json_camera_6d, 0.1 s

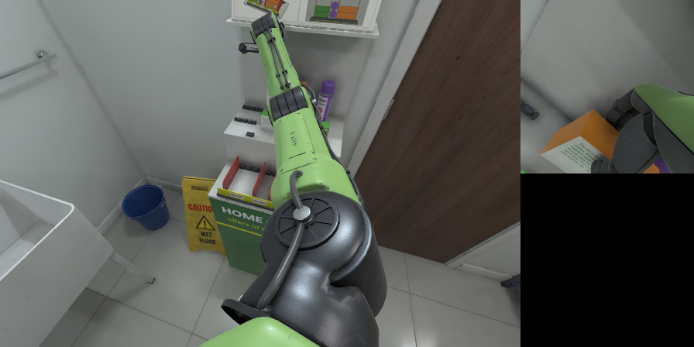R 72 -330 792, 20 70 69, 31 -71 63, 34, tips 15 22 124, 24 71 125, 6 71 125, -10 43 56. Base. Head -62 48. Camera 1511, 0 -67 -74
{"arm": {"position": [0.072, -0.330, 0.792], "rotation": [-0.930, -0.086, 0.357, 0.308, -0.711, 0.633], "gripper": 0.034, "thumb": [0.015, 0.022, 0.124], "index": [0.024, 0.071, 0.125], "middle": [0.006, 0.071, 0.125], "ring": [-0.010, 0.043, 0.056]}, "base": [0.000, 0.000, 0.000], "head": [-1.081, 0.837]}

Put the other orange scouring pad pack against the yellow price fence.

{"arm": {"position": [0.072, -0.335, 0.787], "rotation": [-0.929, -0.084, 0.360, 0.310, -0.709, 0.634], "gripper": 0.020, "thumb": [0.017, 0.041, 0.119], "index": [0.023, 0.060, 0.123], "middle": [0.006, 0.061, 0.122], "ring": [-0.010, 0.043, 0.056]}, "base": [0.000, 0.000, 0.000], "head": [-1.079, 0.837]}
